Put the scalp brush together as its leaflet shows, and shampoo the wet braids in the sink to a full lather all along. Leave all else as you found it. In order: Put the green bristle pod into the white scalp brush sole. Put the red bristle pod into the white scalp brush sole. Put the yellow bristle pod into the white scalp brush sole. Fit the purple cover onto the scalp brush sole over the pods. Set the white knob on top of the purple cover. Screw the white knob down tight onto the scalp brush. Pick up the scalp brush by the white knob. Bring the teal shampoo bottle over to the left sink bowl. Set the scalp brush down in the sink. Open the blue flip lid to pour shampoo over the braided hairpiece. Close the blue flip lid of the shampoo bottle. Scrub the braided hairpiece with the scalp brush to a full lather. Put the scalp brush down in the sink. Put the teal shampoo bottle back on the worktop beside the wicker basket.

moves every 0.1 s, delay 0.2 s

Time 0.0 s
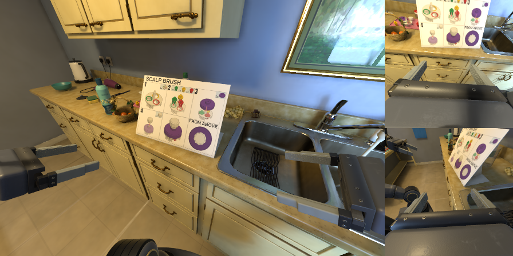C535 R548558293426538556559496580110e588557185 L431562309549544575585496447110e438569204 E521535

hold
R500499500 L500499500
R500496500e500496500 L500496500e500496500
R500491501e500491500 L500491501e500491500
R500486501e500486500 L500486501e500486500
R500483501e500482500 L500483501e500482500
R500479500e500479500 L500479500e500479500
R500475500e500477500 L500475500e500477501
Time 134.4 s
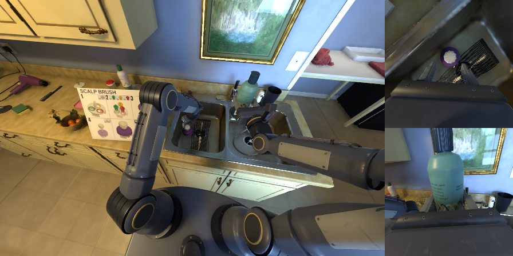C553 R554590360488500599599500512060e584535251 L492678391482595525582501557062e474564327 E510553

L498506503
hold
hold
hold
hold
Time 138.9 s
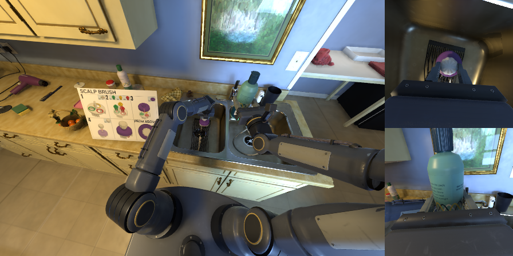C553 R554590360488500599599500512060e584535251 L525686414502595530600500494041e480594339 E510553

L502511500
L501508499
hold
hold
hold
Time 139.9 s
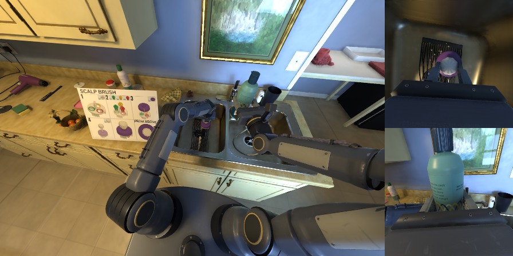C553 R554590360488500599599500512060e584535251 L527691411503595532600500490041e482596340 E510553

L497500483500501500500
R499498498 L498500492500501500500
L501500513500499500500
L500501504500499500500
L497500482500501500500
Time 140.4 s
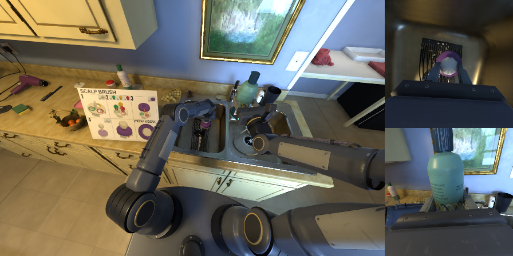C553 R554590360488500599599500512060e584535251 L527691413503595531600500491041e482597340 E510553

L498500492
L501500514500499499500
L501501508500499499500
L498499485500501500500
L495493469500502500500
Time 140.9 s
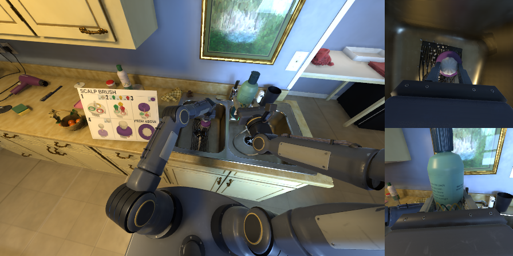C553 R554590360488500599599500512060e584535251 L527691415503595531600500491041e483600340 E510553

L494488467500502500500
L495494476
L498507484499501500500
L497510482499501500500
L496504478
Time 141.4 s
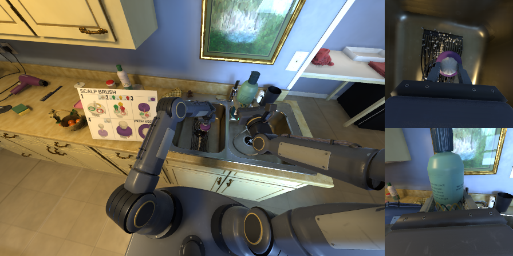C553 R554590360488500599599500512060e584535251 L525689404504595532599500489041e480587338 E510553

L498502495
L502502516
L500502505
L496501484e502487494
L498501492
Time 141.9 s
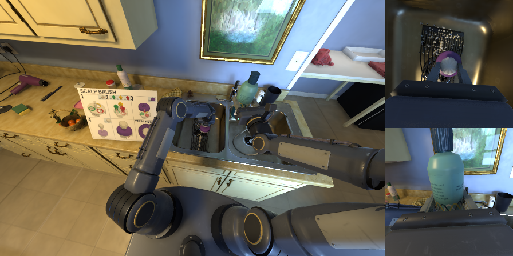C553 R554590360488500599599500512060e584535251 L525691401503595531599500488041e480588338 E510553

L502501514500499500500
L500502505
L496501484500501499500
L498500491500501500500
L501501514
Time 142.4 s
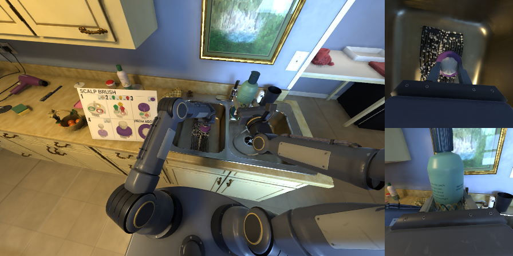C553 R554591360488500599599500512060e584535251 L525691400504595531599500489041e481587337 E510553

L501501508
L497499485
L495493468500502500500
L495487468
L496494477
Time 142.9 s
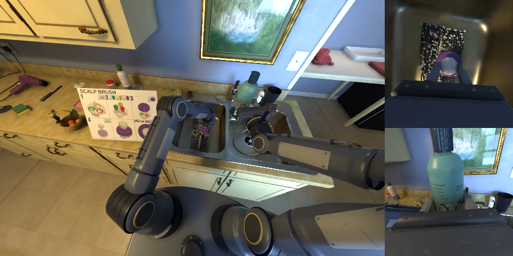C553 R554591360488500599599500512060e584535251 L524691398504595531599500488041e481585337 E510553

L497508484
L496510481500501500500
L496503477500502500500
L499502495499500500500
L501502516
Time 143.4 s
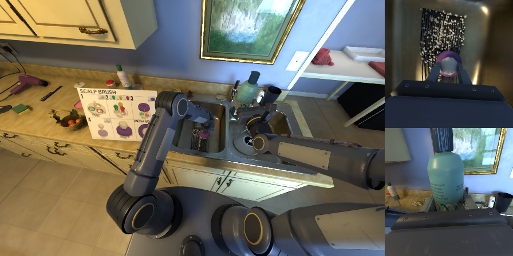C553 R554590360488500599599500512060e584535251 L523691387505595532599500485041e482577332 E510553

L499502505
L496502484500501499500
L499502492
L501502513499499500500
L499502505498499500500
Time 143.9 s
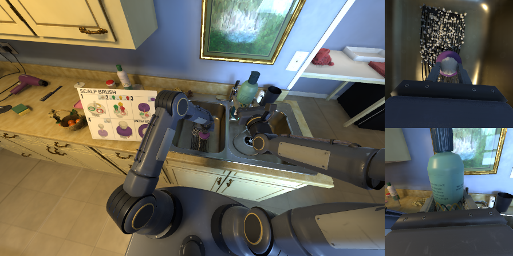C553 R554591360488500599599500512060e584535251 L523691385505595532599500485041e482576332 E510553

L496502484499501499500
L499502492500501499500
L502502514499499500500
L500502508499499500500
L496502487
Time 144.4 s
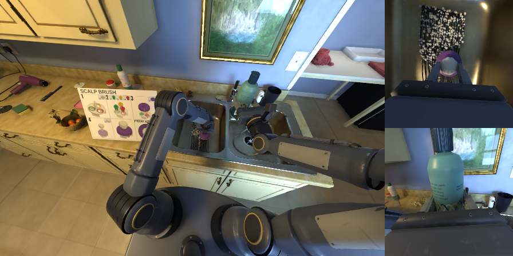C553 R554590360488500599599500512060e584535252 L523691387505595531599500485041e482576333 E510553

L496502481500501500500
L498502489
hold
hold
hold
